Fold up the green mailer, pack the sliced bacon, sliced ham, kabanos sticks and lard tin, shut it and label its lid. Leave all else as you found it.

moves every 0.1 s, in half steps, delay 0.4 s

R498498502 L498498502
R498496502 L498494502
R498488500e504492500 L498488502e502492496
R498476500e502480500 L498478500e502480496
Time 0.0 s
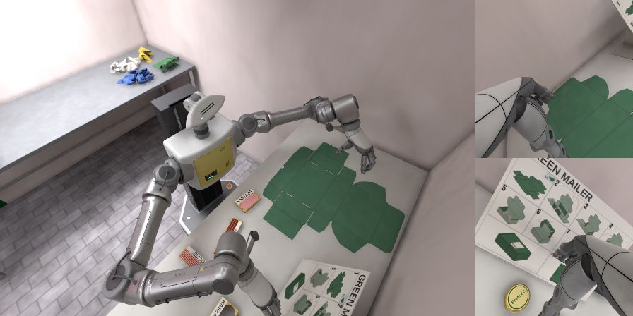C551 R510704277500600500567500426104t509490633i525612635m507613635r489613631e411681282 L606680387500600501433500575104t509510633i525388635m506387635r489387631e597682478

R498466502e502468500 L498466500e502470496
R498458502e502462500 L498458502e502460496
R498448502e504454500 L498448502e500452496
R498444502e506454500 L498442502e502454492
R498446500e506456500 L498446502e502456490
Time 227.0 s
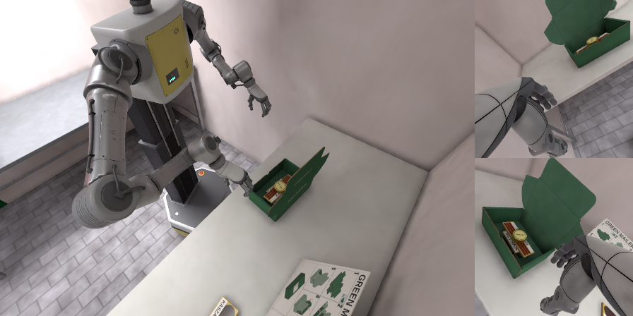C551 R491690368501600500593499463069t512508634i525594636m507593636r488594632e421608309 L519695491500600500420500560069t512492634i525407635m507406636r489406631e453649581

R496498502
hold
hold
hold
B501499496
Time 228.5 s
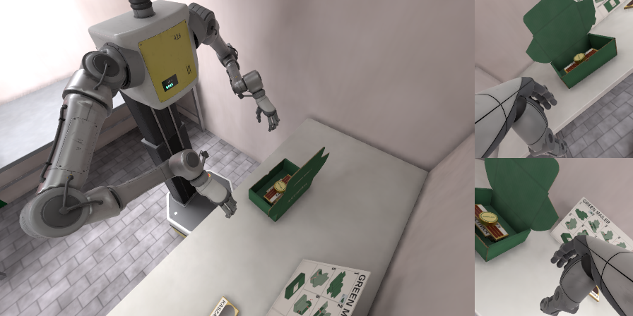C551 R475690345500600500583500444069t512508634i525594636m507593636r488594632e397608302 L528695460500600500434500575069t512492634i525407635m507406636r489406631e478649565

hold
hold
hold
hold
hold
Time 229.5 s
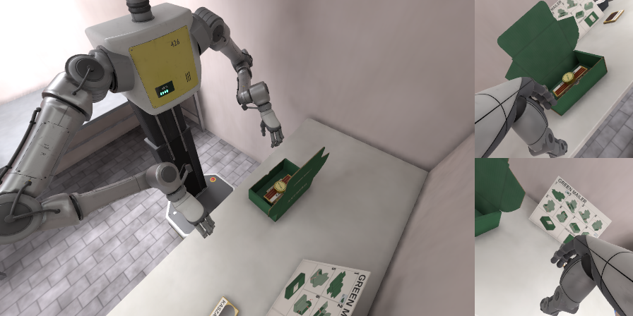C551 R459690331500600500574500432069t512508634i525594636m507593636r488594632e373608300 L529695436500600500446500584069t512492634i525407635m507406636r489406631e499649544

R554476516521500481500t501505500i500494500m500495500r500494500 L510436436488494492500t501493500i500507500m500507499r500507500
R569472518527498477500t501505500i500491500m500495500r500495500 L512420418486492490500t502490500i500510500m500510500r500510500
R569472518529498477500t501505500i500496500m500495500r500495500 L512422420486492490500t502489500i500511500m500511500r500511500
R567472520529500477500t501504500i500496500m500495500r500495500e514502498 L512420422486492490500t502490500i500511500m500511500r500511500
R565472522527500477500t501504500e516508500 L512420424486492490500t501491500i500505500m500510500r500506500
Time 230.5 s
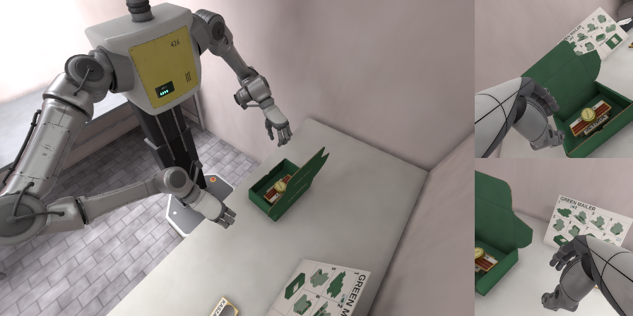C551 R482681338523593528575502433052t513516634i525584636m507584636r488585632e376609300 L534670411512598486440518578035t514475634i525423635m507424635r489422631e508661520

R577494456510500488500 L517436414488494492500t500500501i500501500m500501500e537490389
R574500436504500494500 L523454407492496494500t500498500e537482397
R570504430 L531474401494498496500t500490498i500505499m500503499
R568506426e562478492 L535488397t500499500i500499500m500499500
R564504432 L533496405t500502501
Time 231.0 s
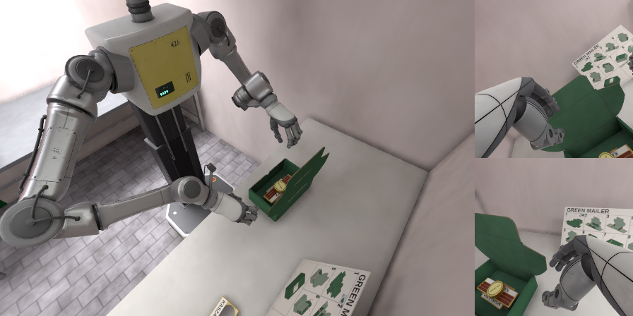C551 R502676339538580546575502434049t513518634i525583635m507583636r488585632e382615301 L538651389522595476437532570029t515472633i525427635m506427635r489426631e517666491

R541500457 L520498441i500497501
R512498484 L507498480
hold
R496496506 Lt500501500
hold
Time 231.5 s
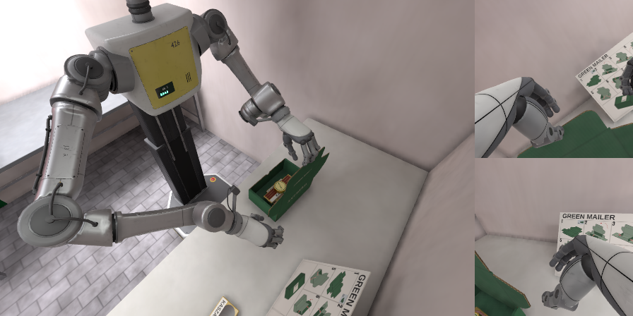C551 R520677321539578548576502435049t513518634i525584635m507583636r488585632e396611299 L547646363524594474436535569028t515471634i525427635m507427635r489426631e524661466

hold
R502502500 L504502500
R502502502 L502502502
hold
L498498504
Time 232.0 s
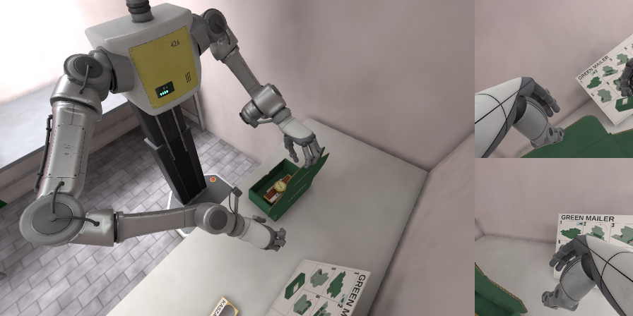C551 R520677320540579547575501434049t513518634i525584635m507583636r488585632e398611299 L547646362524593473437536568030t515472634i525427635m507426635r489426631e525660464

hold
hold
R504502506 L500522502t501496500i500503500m500503500r500503500
R510504510 L498546504502498500500t501495500i500505500m500505500r500505500
R512504514 L498560504
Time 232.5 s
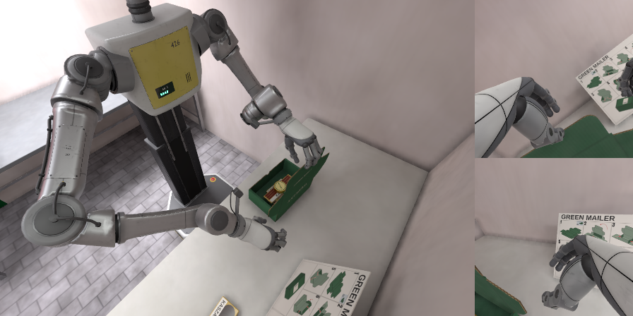C551 R521678320540579547575501434049t513518634i525584635m507583636r488585632e398611300 L547646362524593473437536568030t515472634i525427635m507426635r489426631e525660464

R512504514 L498554504t500493498i500504499m500501499r500506500e485512526
R510504514 L498534504t500500501i500501500m500501500r500501500
R510504514 Lt500498500i500504500m500504500r500503500
R510506512 Lt500498501m500504501r500505500
R512506510 Lt501495500i500505500m500504500r500505500
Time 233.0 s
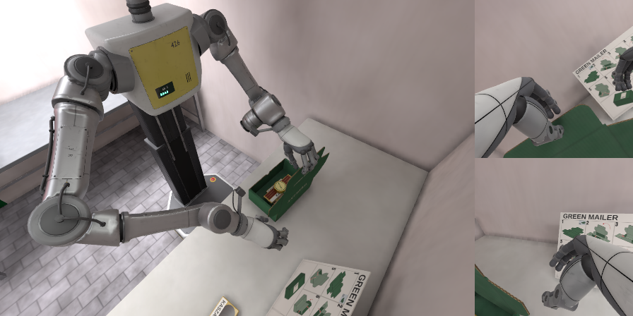C551 R523679321540579547575502434049t513518634i525584635m507583636r488585632e400612300 L547656362524594475436535568020t516468634i525431635m506431635r489431631e521663467

R512504512 Lt501496500i500505500m500505500r500505500
R512502514 Lt501495500i500505500m500505500r500505500
R510504514 Lt501496500i500505500m500505500r500505500
R510504512 Lt501496500i500505500m500505500r500505500
R510504512 L498502502t500500499i500505500m500505500r500501500
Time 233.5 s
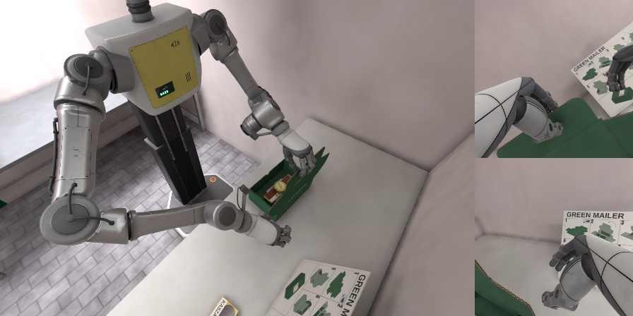C551 R526681324540579547575502434049t513518634i525584635m507583636r488585632e403615302 L547659362525594475436535568011t516463634i525436635m506435635r489437631e520664470

R512504512 L500504502t500496499i500502499m500501500r500502499
R512504512 Lt502482494i498508496m500503498r500504498
R512504512 L500502502t504470487i497514493m499506496r500505498
R512504514 Lt504466483i496518491m499509495r500506497
R510504512 Lt504468484
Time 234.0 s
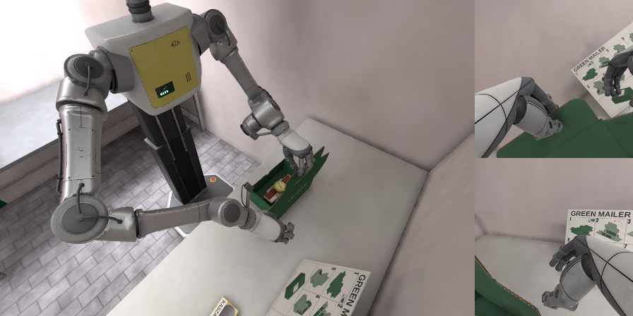C551 R529682327540579547575502434049t513518634i525584635m507583636r488585632e406617303 L547659362525594474436535568001t517460634i525443636m507442636r489441632e520664470

R506502508 Lt504468484i494518491m500510495
Lt504468484m500509495
Lt504467484
Lt504467484
Lt504467484i490518491
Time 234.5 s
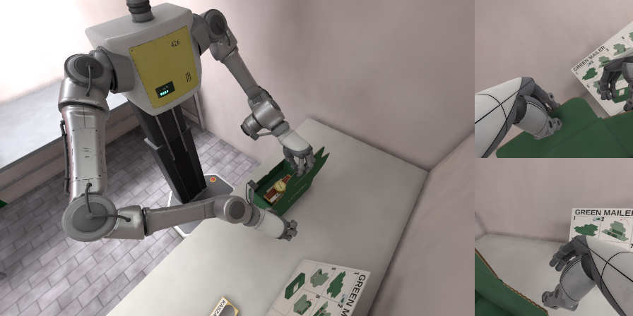C551 R532684330540579547575502434049t513518634i525584635m507583636r488585632e409620305 L547659363524594475436535568000t517457634i530444635m506443635r488442631e520664470

Lt504467484
R498496502 Lt504467484
R496496502 Lt504468484i494520490
Lt504468484
Lt504468484
Lt504468484
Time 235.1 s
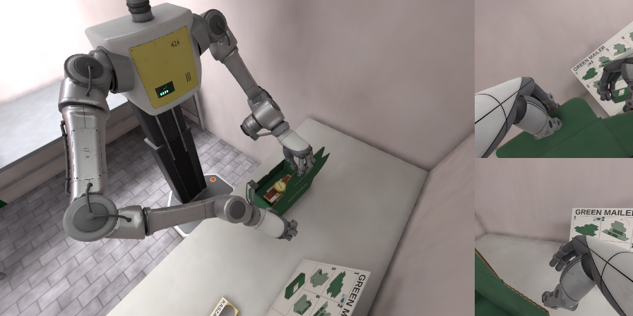C551 R532684330540579547575501434049t513518634i525584635m507583636r488585632e409620305 L547659362524594475436535568000t517456634i526443635m507442635r488441631e520664470

Lt504468484
R492498510500498500500 Lt504469484
R479496523500494500500 Lt504469484
R471498537500492498500e484502498 Lt504469484
R473498543502490496500 Lt504469484
R483500547506488496500 Lt504469485
R494500550508486494500t499497501 Lt504469485
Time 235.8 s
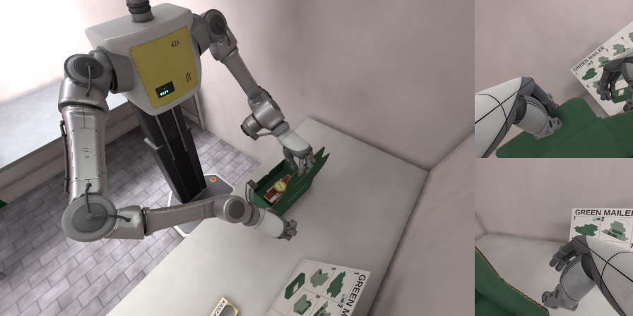C551 R531684330540579547576502435049t513518634i525584635m507583636r488585632e408620305 L547659362524594475436535569000t517456634i526443635m507442635r488441631e520664470

R504500552510486494500t499496501 Lt504469484
R512500550510486494500 L500500502498500500500t504469484
R519500549512486492500 Lt504469484
R525500547512486492500t500497500 Lt504469485
R525500537512490492500t500501500m500499500r500497500 Lt504469485
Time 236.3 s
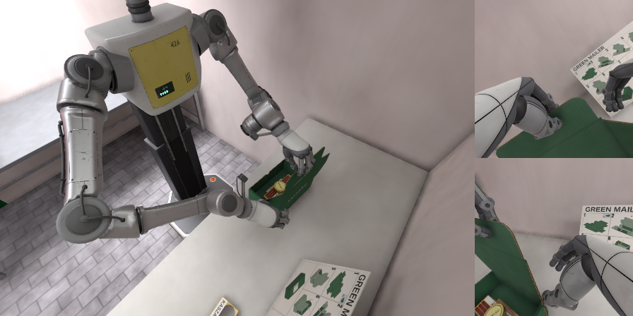C551 R526683341537576553581501442048t514520634i525584635m507583636r488585632e405622305 L547659362524594475436535569000t517456634i526443635m507442635r488441631e520664470

R519500529512496492500t501507499i500497500m500498500 Lt504469485
R513502518514506492500t501517497i500492499m500495499r500495500 Lt504469485
R510500512514512492500t502527494i499486498m500493498 Lt504469485
R508500508514514490500t502528493i499484497m500492498r500496500 Lt503469485
R508502508514512490500t500519495i499485497m500495499 Lt503469485
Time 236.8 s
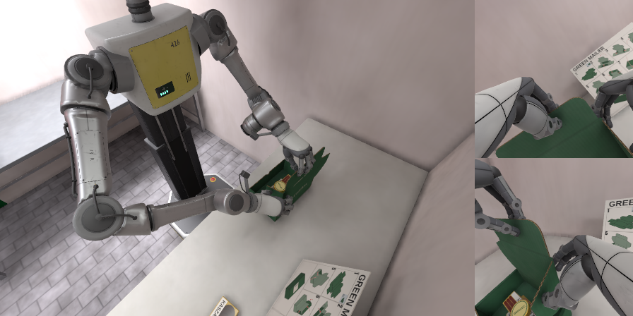C551 R531683353534568565588501453050t513517634i525584635m507583636r488584632e410626308 L547659362524594474436535569000t517456634i526443635m507442635r488441631e520664470

R508502506512512490500t499515496i499481495m500492499r500495500 Lt503469484
R506500506510512492500t498512496i499481495m500493499r500493500 Lt503469484
R504500506510512492500t498514495i500482495m500493499r500493500 Lt503469484i495521489
R504500506510510490500t498515494i499483495m499493499r500494500 Lt503469485
R504500504510510490500t498515494i499484495m499494499r500495500 Lt503469485i495520490
